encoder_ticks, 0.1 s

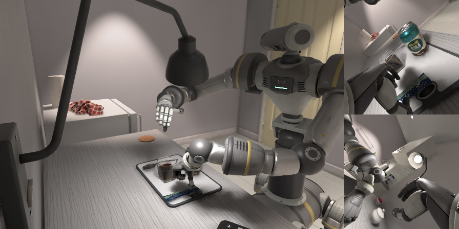R joints 36 66 -21 113 -57 26 113, 615 -218 256, 54 47 -70, 33 65 69, 25, tips 13 21 105, 18 58 105, 3 58 105, -10 59 102, -23 61 92. L joints 71 4 -61 69 73 -70 -50, 597 -130 52, 0 0 -100, 14 99 0, 29, tips 13 -11 91, 13 -68 91, 5 -37 63, -8 -34 55, -18 -33 50. Torso joints 194. Camera 1121 415 534, -62 -73 -28, -76 65 0
2463,2805,1812,3332,1404,2340,3337,25,13,21,105,18,58,105,3,58,105,-10,59,102,-23,61,92,2852,2097,1356,2832,2876,1250,1480,29,13,-11,91,13,-68,91,5,-37,63,-8,-34,55,-18,-33,50,194

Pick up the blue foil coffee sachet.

2462,2805,1813,3333,1405,2339,3336,25,13,20,105,18,58,105,3,58,105,-10,59,102,-23,61,92,2830,2085,1345,2804,2862,1275,1453,29,13,-10,91,13,-68,91,5,-37,63,-8,-34,55,-18,-33,51,194
